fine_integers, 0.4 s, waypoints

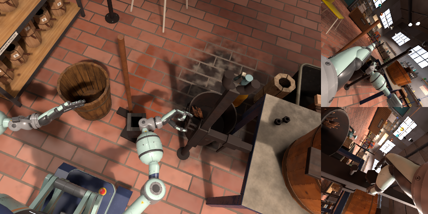R 718 -415 638, -3 -100 -1, 99 -3 11, 44, tips 15 7 124, 15 88 125, 6 44 74, -10 40 66. L 468 46 800, -10 -100 0, -99 10 3, 28, tips 55 -104 75, 26 -140 101, 5 -154 102, -18 -145 97. Camera 291 -354 1719, 39 8 -92, 36 -93 7
71837,-41503,63828,12859,11164,-11426,4381,1506,698,12439,1513,8790,12525,581,4370,7408,-1014,4013,6590,46796,4649,80021,11462,-12329,11181,2823,5531,-10373,7472,2604,-14008,10121,475,-15383,10201,-1798,-14474,9745

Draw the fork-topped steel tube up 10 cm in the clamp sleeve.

71852,-41518,63848,12860,11174,-11420,3059,1502,1038,12452,1516,8349,12530,601,4295,7422,-1029,4065,6592,46804,4661,80018,11449,-12343,11112,2875,5534,-10375,7463,2684,-14256,9785,482,-15386,10208,-1804,-14476,9741
